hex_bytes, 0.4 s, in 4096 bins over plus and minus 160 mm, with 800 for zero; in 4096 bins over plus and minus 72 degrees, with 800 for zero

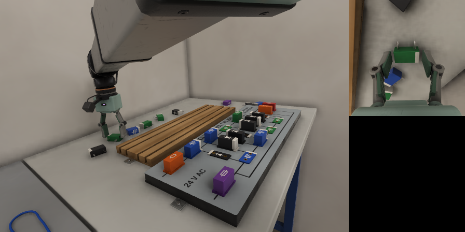R -229 237 618, 0 100 0, -97 0 24, 57. Base. Camera 256, -3 30 95, 100 9 0

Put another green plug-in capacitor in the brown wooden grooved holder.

7FF802835800800800686800800800
